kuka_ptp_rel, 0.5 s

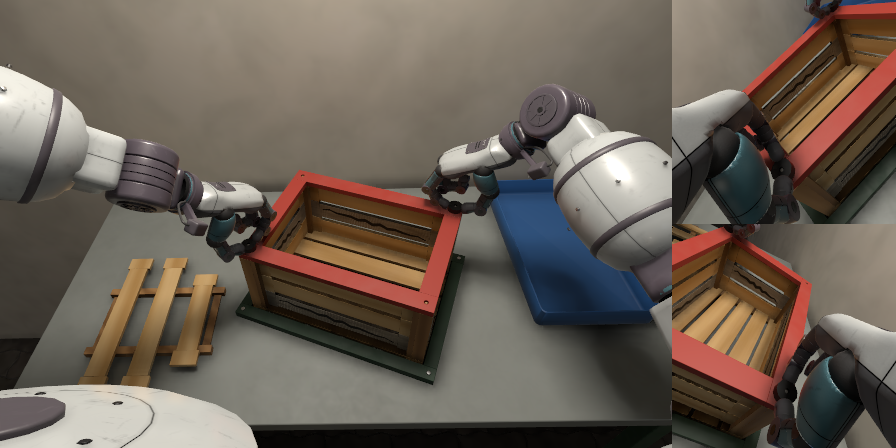R joints 126 41 -77 78 115 -77 -48, 840 -155 184, 0 1 -100, 9 100 1, 10, tips 25 36 132, 28 77 135, 9 56 79. L joints 19 146 15 134 84 -21 65, 616 180 188, -1 -1 -100, -95 33 1, 10, tips 24 -36 133, 26 -77 135, 8 -55 82. Torso joints 279. Base. Camera 191 -175 764, 65 27 -71, 36 -93 -3

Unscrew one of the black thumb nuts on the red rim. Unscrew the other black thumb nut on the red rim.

R: PTP_REL {A1 0.75, A2 -12.28, A3 0.81, A4 -18.80, A5 5.92, A6 -28.03, A7 -41.85}
R: GRIP(0.0)
L: PTP_REL {A1 -11.22, A2 -3.17, A3 19.89, A4 1.32, A5 -2.20, A6 -40.33, A7 42.11}
L: GRIP(0.0)
L: SET_thumb({thumb_x 0.3, thumb_y -2.0, thumb_z -1.0})
L: SET_index({index_x 1.0, index_y 2.0, index_z -1.0})
L: SET_middle({middle_x 0.0, middle_y -0.2, middle_z -1.3})
SET_torso({t1 -1.0})
